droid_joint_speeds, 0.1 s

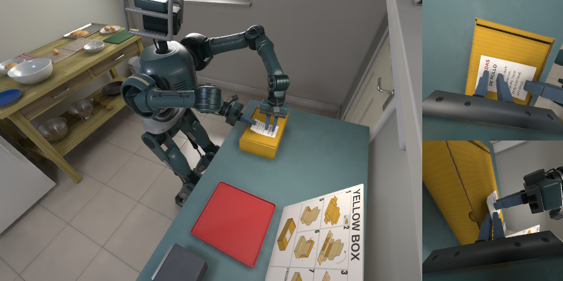R joints 105 0 -127 123 -155 100 46, 449 4 91, 95 2 -31, 31 1 95, 4. L joints 107 13 -114 75 -62 67 -35, 528 9 89, 1 -19 -98, -100 -2 -1, 19. Torso joints 371. Base. Camera 649 -700 755, -36 58 -73, 89 46 -7

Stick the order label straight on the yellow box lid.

[0.00, 0.01, 0.00, 0.00, 0.00, -0.01, 0.00, 0.86, -0.01, -0.01, 0.00, -0.02, 0.00, 0.01, -0.01, 0.83, -0.001, 0.000, 0.000, 0.00]
